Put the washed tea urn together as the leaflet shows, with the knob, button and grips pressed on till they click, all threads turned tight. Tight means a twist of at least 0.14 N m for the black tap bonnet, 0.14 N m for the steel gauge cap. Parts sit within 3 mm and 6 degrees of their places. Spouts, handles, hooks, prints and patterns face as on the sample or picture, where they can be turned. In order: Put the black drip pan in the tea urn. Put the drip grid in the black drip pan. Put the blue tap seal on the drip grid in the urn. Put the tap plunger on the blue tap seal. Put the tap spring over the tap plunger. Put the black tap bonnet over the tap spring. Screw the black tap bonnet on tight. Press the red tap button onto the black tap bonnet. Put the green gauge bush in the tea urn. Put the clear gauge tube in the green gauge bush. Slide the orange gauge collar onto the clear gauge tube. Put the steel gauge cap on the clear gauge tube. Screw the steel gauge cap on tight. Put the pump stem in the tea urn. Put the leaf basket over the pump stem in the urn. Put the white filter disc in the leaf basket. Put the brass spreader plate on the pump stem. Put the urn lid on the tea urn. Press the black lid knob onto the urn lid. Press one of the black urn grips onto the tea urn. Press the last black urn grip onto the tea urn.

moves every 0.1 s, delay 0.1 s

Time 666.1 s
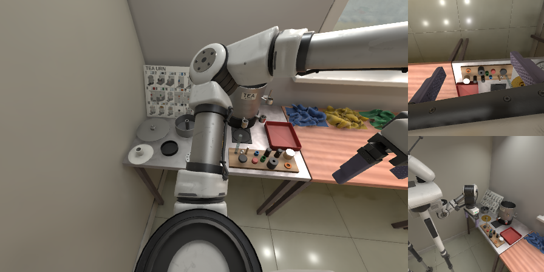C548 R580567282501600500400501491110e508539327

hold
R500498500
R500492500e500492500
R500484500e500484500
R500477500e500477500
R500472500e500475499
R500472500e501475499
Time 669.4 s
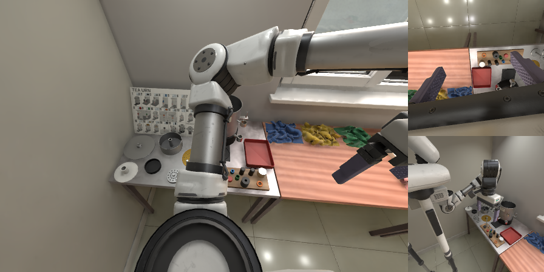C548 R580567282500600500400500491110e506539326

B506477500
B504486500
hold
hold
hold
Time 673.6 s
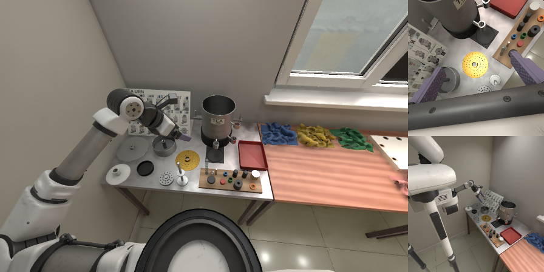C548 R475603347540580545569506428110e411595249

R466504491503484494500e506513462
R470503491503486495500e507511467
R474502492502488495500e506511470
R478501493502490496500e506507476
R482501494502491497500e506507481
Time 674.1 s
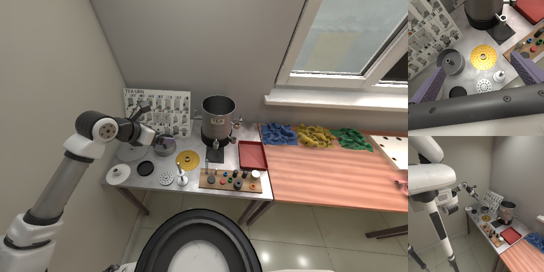C548 R458605343534573559586501450110e414602231

R487501495501493498500e505507487
R492501496501496499500e504504493
R496500498
hold
hold
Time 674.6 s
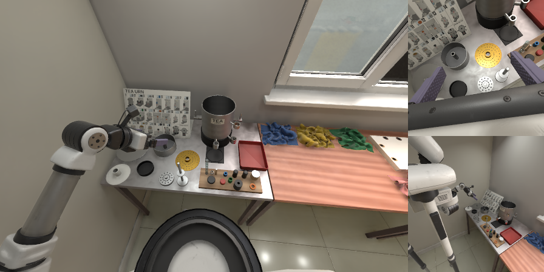C548 R452605340530571564591499459110e416605224

hold
R500501501
R500506504499501499500e499498503
R498515511498502498500e497493504
R496526518497504497500e495488508
R491538524496504497500e493483511
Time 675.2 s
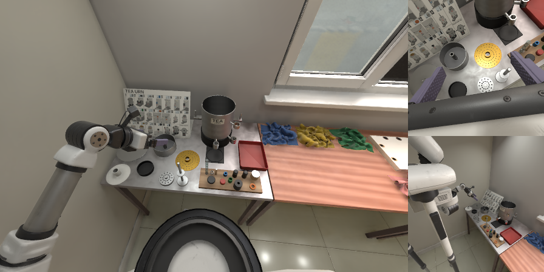C548 R452609343532571562590497457110e416604225

R485551527495504498500e492480514
R476562526495502499500e492476515
R467569521495500501500e493476515
R458572513496498504500e494475514
R452568505496497507500e495475513
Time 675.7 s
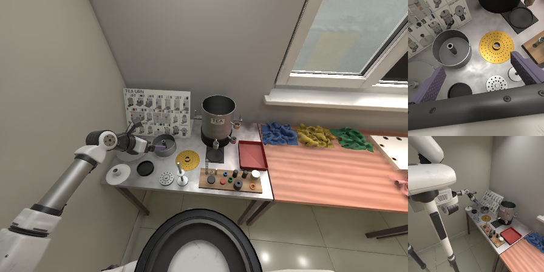C548 R441637355536575555588491454110e412594232

R449559498497496508500e496477512
R454546495497496508500e498482510
R465532494498497507500e499489506
R480516496499499505500e499490505
R492508497e499495502
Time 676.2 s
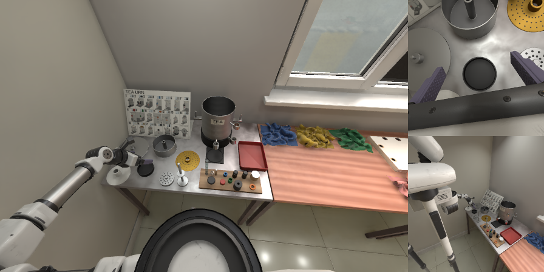C548 R420663353524582553591500458110e411586238

Re500499499
hold
hold
hold
hold
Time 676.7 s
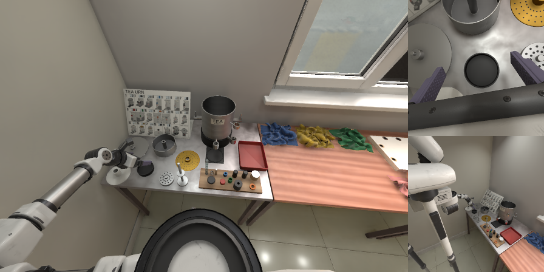C548 R419663353523582552591501458110e411585238

R500504500500495500494
R500509500500491500500
R500514500500487500500
R499516500500484500500
R499519500500482500500
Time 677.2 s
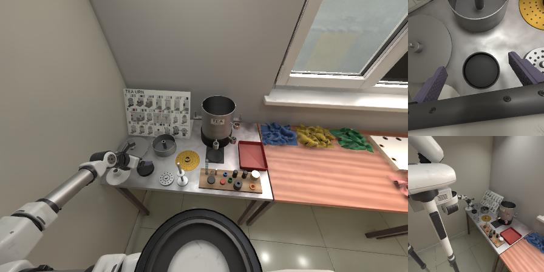C548 R418667353516582555596501471104e410583238

R500519500500481500500
R500519500500482500500
R500518499500483500500
R499515500500485500500
R499512500500487500500
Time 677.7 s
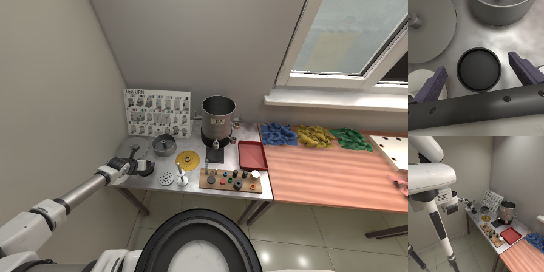C548 R418676353499582557600501500104e410583241

R498507500500492500500
hold
hold
hold
R500506500e500503502
R500513500e500506502
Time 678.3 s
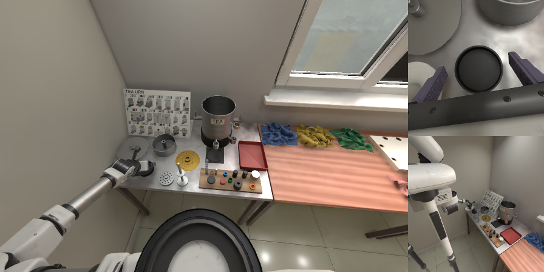C548 R418678353494582557600501510104e411591239

R501517499
R501514500500500500496
R500509499
R500504500
R499501500500500500496
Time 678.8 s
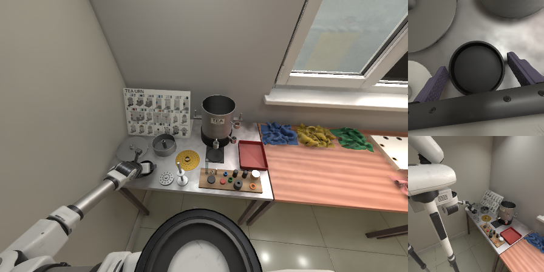C548 R418684353494582557600501510100e411594240

hold
R500500500500500500496
hold
R500500500500500500496
hold
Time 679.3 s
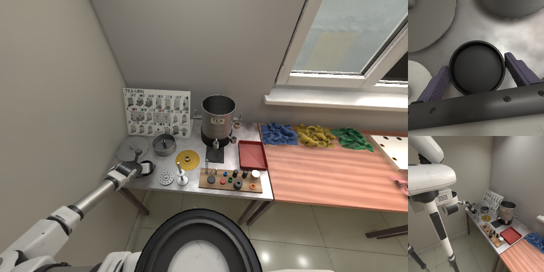C548 R418684353494582557600501510089e411594240

R500500500500500500496
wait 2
R500496500
R502493500
R513489502498501500500
R527488504495501500500
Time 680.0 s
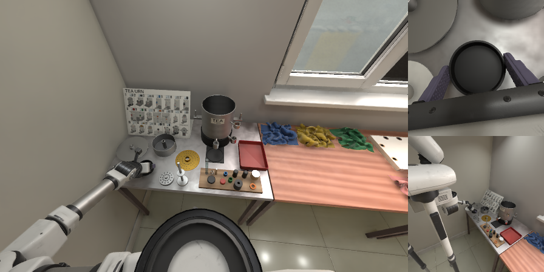C548 R418682353494582557600501510089e411593240

R542486507492502500500e498489524
R550486508491502499500e499489532
R555486509489503499500e500488539
R557488508488503499500e503490545
R558489508487502500500e506489551
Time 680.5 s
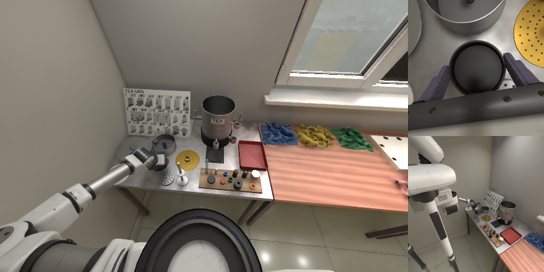C548 R441676357497589545600501506089e411589252

R558490508487502500500
R558491508487502499500
R558493508487502499500
R558496507488500499500
R558498507489500500500
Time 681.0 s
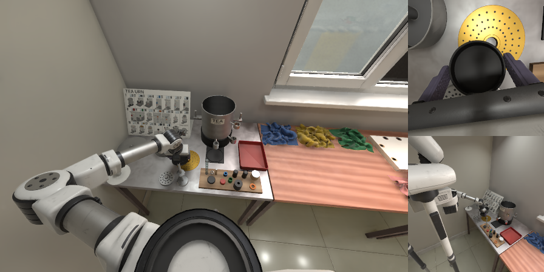C548 R470672361499597524600501503089e416586278

R559500506491499500500
R559501506493498500500
R558502504496497499500
R556504503499496499500
R550506502503494500500
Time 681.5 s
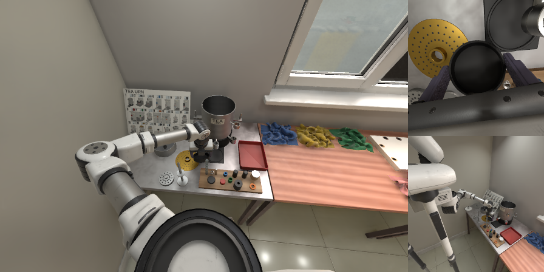C548 R499672364499599512600500506089e430589303

R544507503508492501500
R534507506512490501500
R524506510515489502500
R513505514517488503500
R506505517517488504500
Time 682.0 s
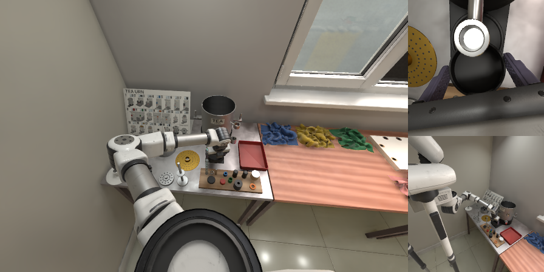C548 R517675368494596528598500522089e442594314

R501504518517488504500
R496503518516489505500
R495502516514490505500
R494501514512491505500
R496501508
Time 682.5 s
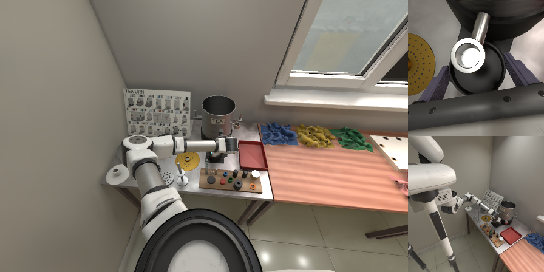C548 R516677376479584550592499540089e448599318

R498500503503498501500
hold
hold
hold
R500505500500500501500
R500510500
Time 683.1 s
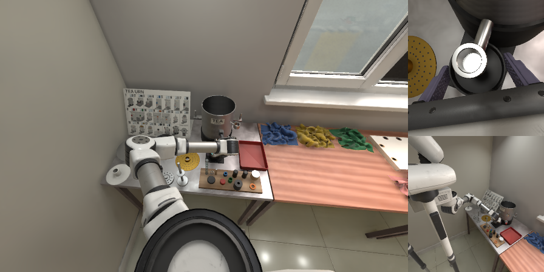C548 R516677378476581553590499543089e450600318

R500512500
R500510500
R500508500
R500507500
hold
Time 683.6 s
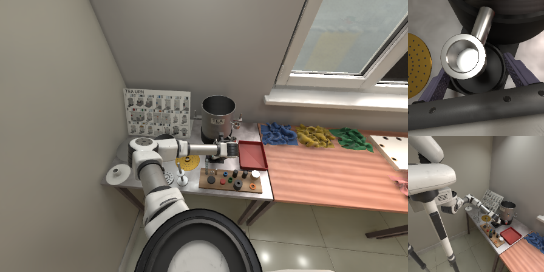C548 R516682378475581553590500543089e451602319

R500502500
hold
hold
R500501500499500500510
R500501500499500500509
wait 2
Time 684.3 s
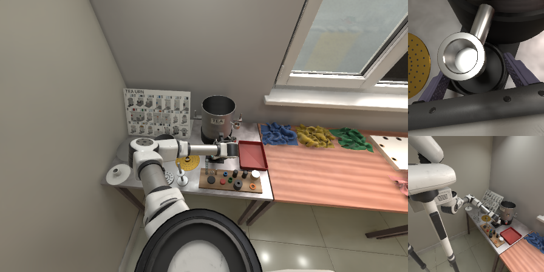C548 R516683378475581552590500543093e452603319

hold
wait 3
R501492498499501500500
R503484494497503499500
R508476482494505497500
R513473470491508496496
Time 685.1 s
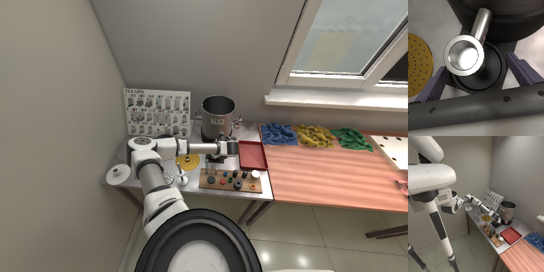C548 R516679376477583551591501541098e451601318

R513468467489512496500e485476495
R508464473489515497500
R496463480491518498500
R485465484494520499496
R472469487497520499500
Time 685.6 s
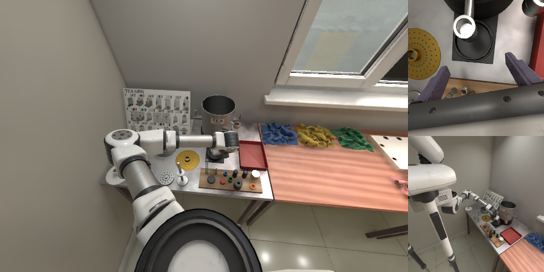C548 R519662363492591540598501518090e442589315

R463473489499520500496
R454479491501520500500
R449484492503521500496
R445489493504520499500
R444494493505520498496e469480429
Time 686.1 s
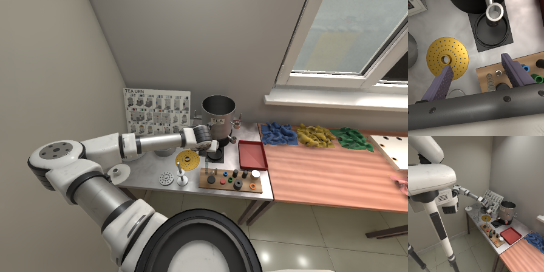C548 R499651358506591541598501482082e422575292

R444498494506519498500e476483431
R445502494507519498496e483486436
R448507492507519497500
R452511491508519496496
R459516489508519495500
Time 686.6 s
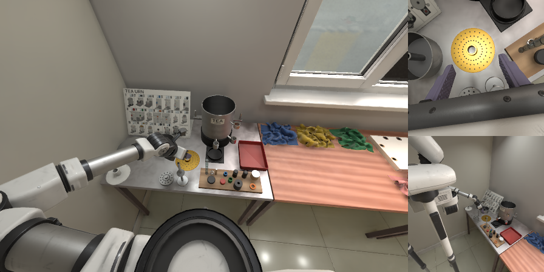C548 R471652353525585546588501452070e412568259

R465520487509518494496
R472524485509518493500
R477526483509517492496
R482526483509517491500
R486526483509516491496
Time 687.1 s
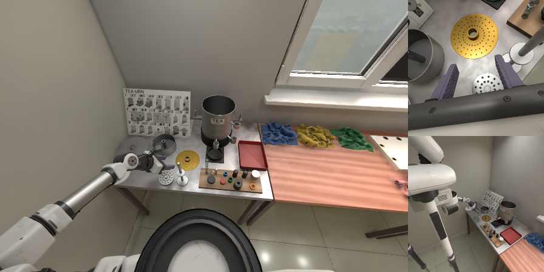C548 R456663346548574547570500428062e411586237

R489525484508515491500
R492524485506514491496
R494520488505511492500
R496516490504509494496
R498509494
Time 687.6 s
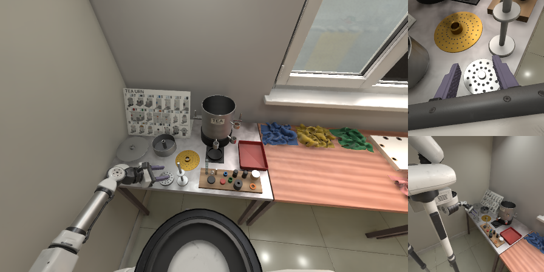C548 R451674338568560542552500415050e418611228

R499503498501502499496
hold
R500500500500500500496
hold
R500500500500500500496
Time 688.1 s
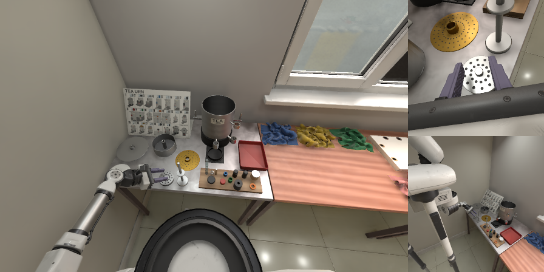C548 R451676337571558540549501413042e419615228

hold
R500500500500500500496
hold
R500502500500500500496
R500507500
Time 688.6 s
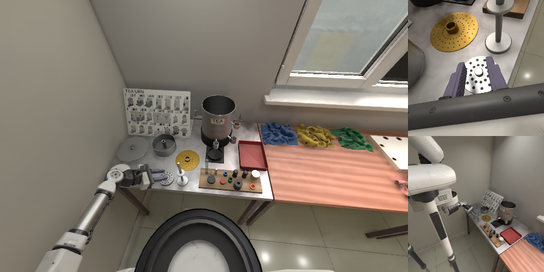C548 R451676337571558540549501413030e419615228

R500512500499500500500
R500514500
R500512500500500500496
R500508500
R500504500500500500496
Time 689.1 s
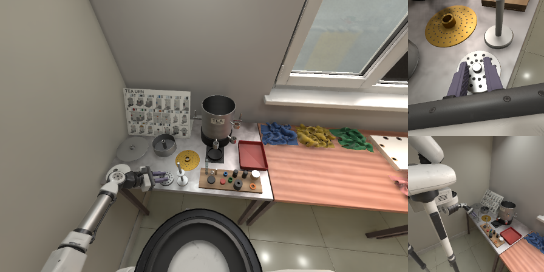C548 R451681337571558540549500413026e420617230

R500501500
R500500500500500500496
hold
R500500500500500501496
hold
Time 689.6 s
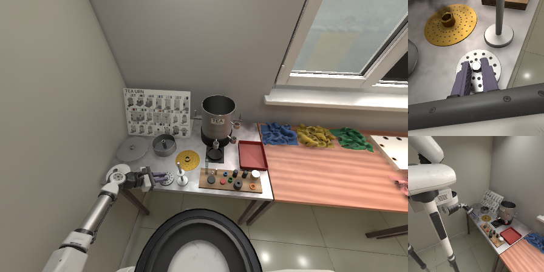C548 R451682337571558540549500413015e420618230

R500500500500500500496
R500495500
R500488500
R504483504500502500500
R511482511500505500500
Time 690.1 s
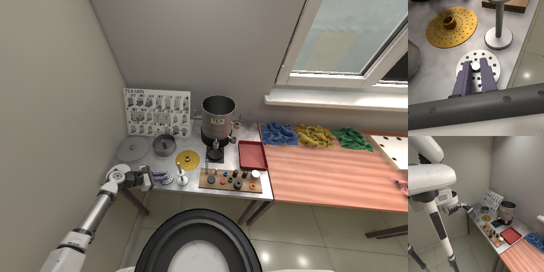C548 R451679337571558540549500413015e420616229

R522483520500508500500
R531485526500511500500
R538487529500513500500
R543489532500514499500
R547491533500514499500
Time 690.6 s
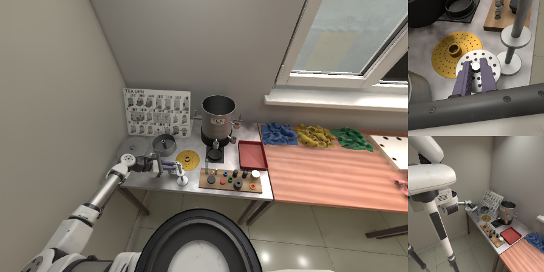C548 R464671349577558527533500406015e417613244

R549494533500515499500
R548496533500515500500
R548498533500515500500
R547499532500514500500
R545501530501512500500
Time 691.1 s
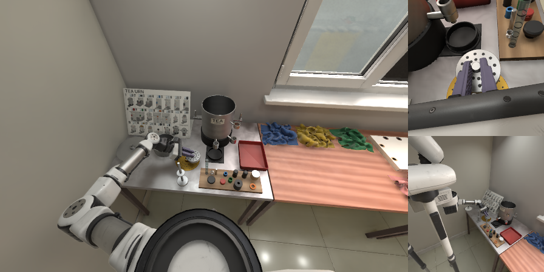C548 R488669366581558506508499400015e421614274

R539504526500510500500
R532507522500509500500
R521506514500506500500
R510503507
hold
